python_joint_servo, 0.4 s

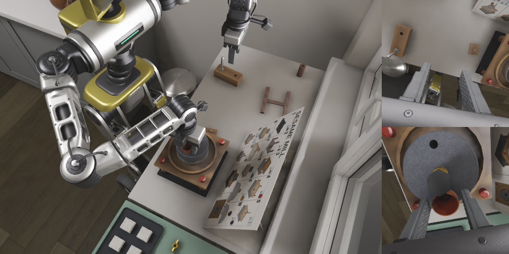R joints 78 33 -81 110 -99 96 152, 399 -98 191, 0 0 -100, 98 22 0, 46. L joints 95 58 -74 122 103 -105 82, 352 220 317, 0 0 -100, 27 -96 0, 44. Torso joints 460. Base. Camera 716 -427 1033, -36 40 -85, 78 62 -3
right.servo_j([1.363, 0.583, -1.407, 1.912, -1.720, 1.672, 2.659])
right.gripper.move(0.046)
left.servo_j([1.653, 1.016, -1.289, 2.132, 1.803, -1.838, 1.430])
left.gripper.move(0.044)
torso.move(0.460)
base.move(0.000, 0.000, 0.000)

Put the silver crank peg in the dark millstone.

right.servo_j([1.384, 0.580, -1.391, 1.916, -1.695, 1.694, 2.666])
left.servo_j([1.627, 1.073, -1.292, 2.173, 1.799, -1.823, 1.428])
left.gripper.move(0.040)
